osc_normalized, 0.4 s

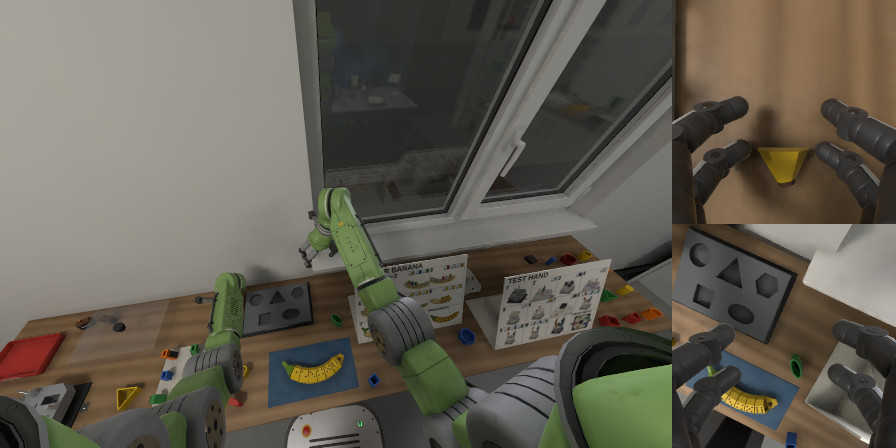R 556 9 307, 10 22 -97, 50 -85 -14, 69, tips 18 -42 147, 18 43 147, -18 42 146, -18 -43 146. L 506 426 25, -1 49 -87, 100 2 0, 51, tips 19 34 146, 18 -34 147, -18 -34 147, -18 33 147. Base. Camera 114 -7 921, 68 -7 -73, -10 -100 0

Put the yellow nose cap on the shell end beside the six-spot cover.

[0.000, 0.000, 0.000, 0.000, 0.000, 0.000, -0.11, 0.000, 0.000, 0.000, 0.000, 0.000, 0.000, 0.000, 0.000, 0.000, 0.000, 0.000, 0.000, -0.002, -0.002, -0.001, 0.000, 0.002, 0.015, 0.47, 0.000, -0.045, -0.003, 0.000, 0.055, -0.006, 0.000, 0.054, -0.006, 0.000, -0.052, -0.006, 0.000, 0.000, 0.000]
